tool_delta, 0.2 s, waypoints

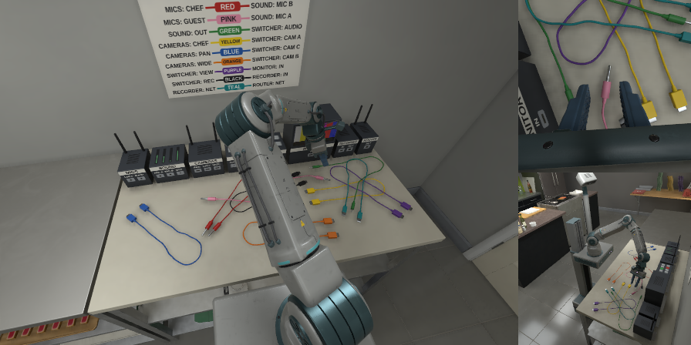R 256 619 633, 43 90 -4, -9 0 -100, 33. Base. Camera 737, 0 74 67, 100 0 0

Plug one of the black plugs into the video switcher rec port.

R499506504498501499500 B500500500
